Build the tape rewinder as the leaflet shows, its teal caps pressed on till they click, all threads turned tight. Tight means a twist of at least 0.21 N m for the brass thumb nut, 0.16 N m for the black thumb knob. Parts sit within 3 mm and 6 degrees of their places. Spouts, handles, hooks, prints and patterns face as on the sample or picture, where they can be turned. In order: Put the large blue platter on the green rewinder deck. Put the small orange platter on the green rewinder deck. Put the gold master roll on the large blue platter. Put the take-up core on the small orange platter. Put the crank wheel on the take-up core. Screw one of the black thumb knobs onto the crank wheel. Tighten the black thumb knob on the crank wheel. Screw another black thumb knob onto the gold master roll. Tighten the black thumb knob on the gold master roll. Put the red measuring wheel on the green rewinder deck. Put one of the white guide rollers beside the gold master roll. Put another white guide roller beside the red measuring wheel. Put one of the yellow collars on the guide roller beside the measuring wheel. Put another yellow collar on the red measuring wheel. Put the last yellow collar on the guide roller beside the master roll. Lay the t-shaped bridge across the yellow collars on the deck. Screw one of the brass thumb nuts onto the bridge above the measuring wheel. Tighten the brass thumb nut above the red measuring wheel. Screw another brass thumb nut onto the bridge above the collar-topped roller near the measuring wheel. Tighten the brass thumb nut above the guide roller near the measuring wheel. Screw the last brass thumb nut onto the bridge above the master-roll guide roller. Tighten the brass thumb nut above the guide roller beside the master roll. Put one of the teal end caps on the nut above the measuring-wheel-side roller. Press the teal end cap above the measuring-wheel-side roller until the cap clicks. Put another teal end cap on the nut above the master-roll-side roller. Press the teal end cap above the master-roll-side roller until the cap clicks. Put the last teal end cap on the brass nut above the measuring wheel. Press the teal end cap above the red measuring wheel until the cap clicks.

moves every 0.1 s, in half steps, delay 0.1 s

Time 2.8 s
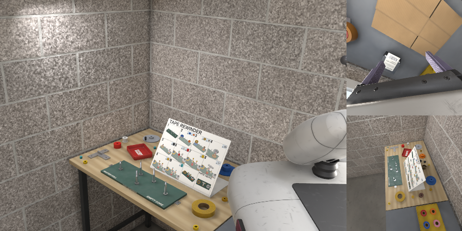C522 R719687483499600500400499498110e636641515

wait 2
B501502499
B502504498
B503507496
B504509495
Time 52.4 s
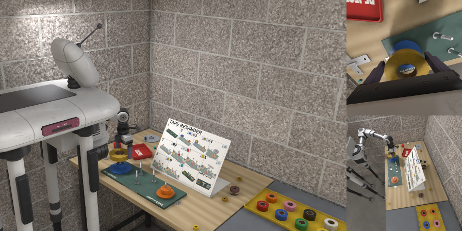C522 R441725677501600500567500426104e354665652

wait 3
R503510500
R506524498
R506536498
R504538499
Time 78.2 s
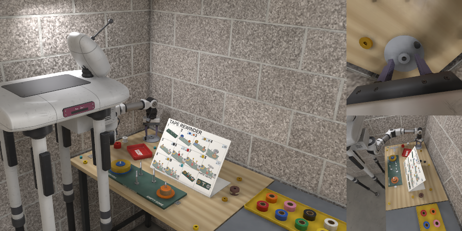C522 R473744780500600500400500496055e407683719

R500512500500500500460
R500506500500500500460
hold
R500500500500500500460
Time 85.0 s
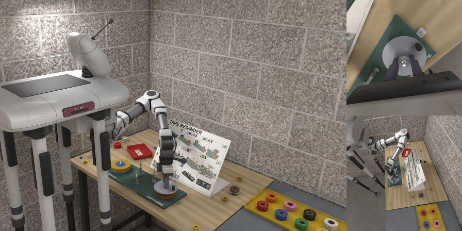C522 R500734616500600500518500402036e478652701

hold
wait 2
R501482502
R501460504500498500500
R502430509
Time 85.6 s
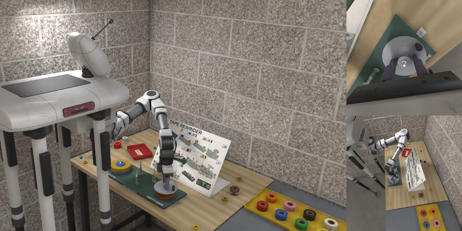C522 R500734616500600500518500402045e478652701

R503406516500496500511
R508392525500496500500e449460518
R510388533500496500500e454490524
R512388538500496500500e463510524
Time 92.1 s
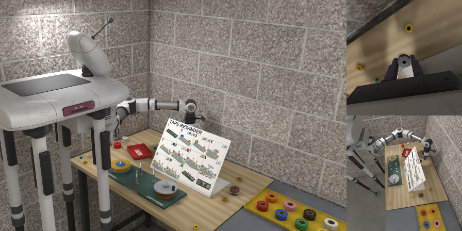C522 R533721725500600501557500418032e442664719

R491384468498486501500
R491386468498486501500
R491386468500484500500
R490388467500484500500
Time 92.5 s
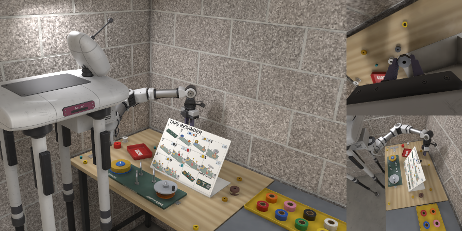C522 R531701719500600500564500423032e442655718

R486394454499482498500e498448486
R482408439497482500500e494456487
R475440416498482501500e488464489
R469468397498482501500e483472493
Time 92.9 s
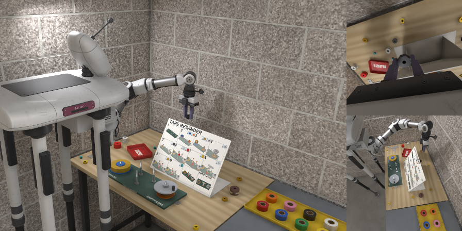C522 R528678708500600500574500432032e440643714

R465490387500482500500
R467498386500482500500
R467508386498482501500
R467514386498482501500
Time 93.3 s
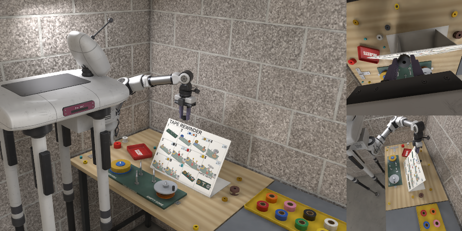C522 R521676686500600501582500442032e438638713

R467528389497484500500
R468544393497484500500e509498498
R470558399497484500500e529528506
R471564403498484501500e539532506
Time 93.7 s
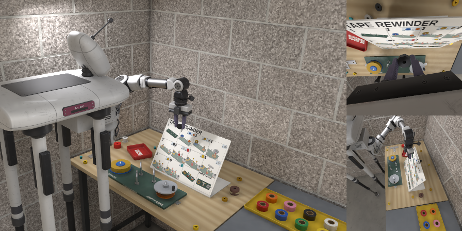C522 R514682665500600500588500452032e440637712

R473566405500484500500e541518499
R473568405500484500500e550520496
R471568406500486500500e563534496
R471568406498486501500
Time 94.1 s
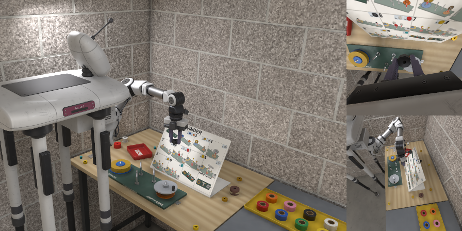C522 R508695646500600501593500462032e450642712

R473566405498486501500
R471564406499486498500
R474560412499488498500
R477552425498492501500e569502464
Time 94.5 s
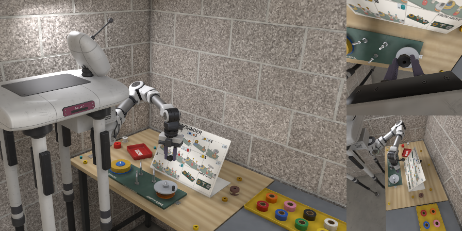C522 R503709627500600501596500471032e464641706

R485538447498494501500
R491522468
R494510484
R496504493
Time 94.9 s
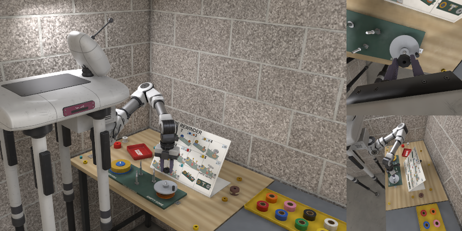C522 R500715617500600500597500475032e472642701

R500502497500498500500
hold
hold
hold
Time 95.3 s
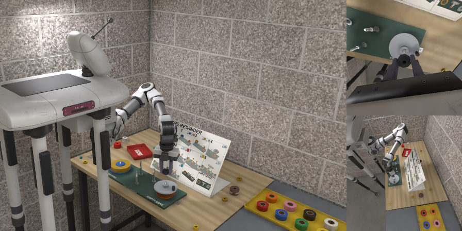C522 R500716616500600500597500475032e472642701

hold
R500512500
R500526500
R500542500
R500550500
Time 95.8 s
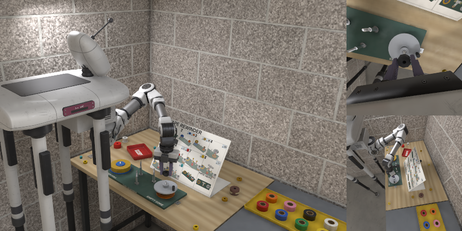C522 R500719616500600500597500475032e473643701

R500544500
R500534500
R500524500
R500520500
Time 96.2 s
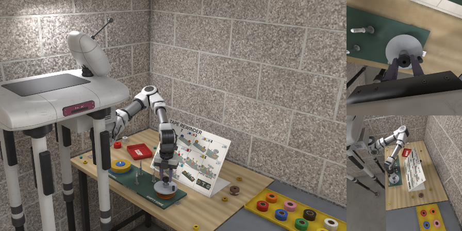C522 R500728616500600500597500475032e476646700

hold
R500504500
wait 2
R500504500500540500500
R500504500500580500500
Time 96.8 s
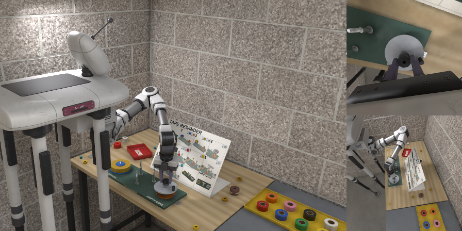C522 R500729616500600500597500475032e476647700

R500504500500608500500e502526509
R500504500500616500500
R501504502500620500500
R500504500500622500500
